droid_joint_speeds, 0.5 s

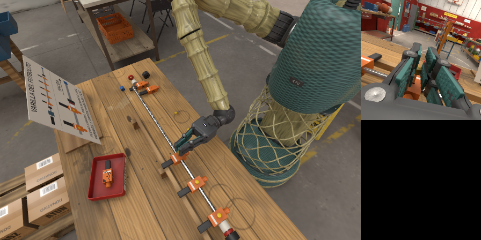R joints 122 24 34 127 0 89 140, 783 -107 142, 100 -1 1, -1 -100 0, 11. Torso joints 565. Base. Camera 983 157 734, -38 -48 -79, -75 66 -4

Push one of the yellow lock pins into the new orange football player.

[-0.03, 0.00, -0.01, -0.01, -0.02, 0.01, 0.01, 0.95, 0.000, 0.000, 0.000, 0.000]
